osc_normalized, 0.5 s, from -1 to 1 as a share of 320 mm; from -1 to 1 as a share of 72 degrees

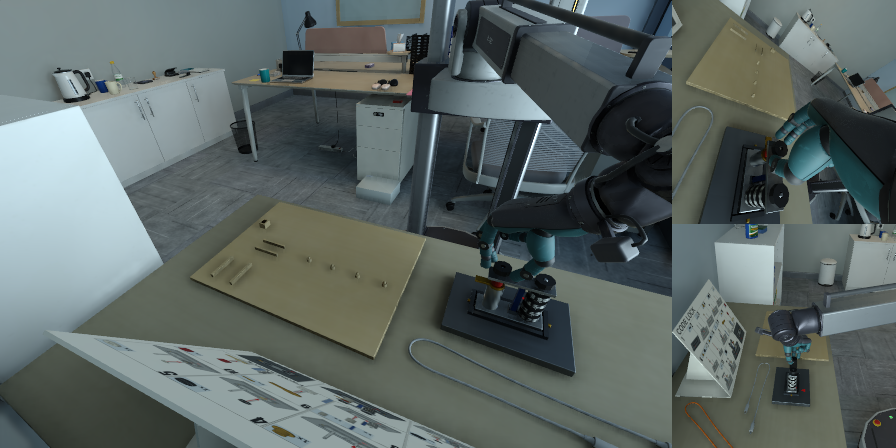R 723 139 114, -5 -3 -100, -41 -91 5, 26, tips 15 26 121, 24 66 123, 6 66 122, -8 28 67, -17 31 57. Base. Camera 1119 88 443, -70 -40 -59, -46 89 -6

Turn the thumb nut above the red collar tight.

[-0.001, 0.002, 0.000, 0.003, 0.000, 0.684, 0.39, 0.000, 0.000, 0.000, 0.000, 0.005, 0.000, 0.000, 0.006, 0.000, -0.002, 0.006, 0.027, -0.004, 0.001, 0.029, 0.000, 0.000, 0.000]
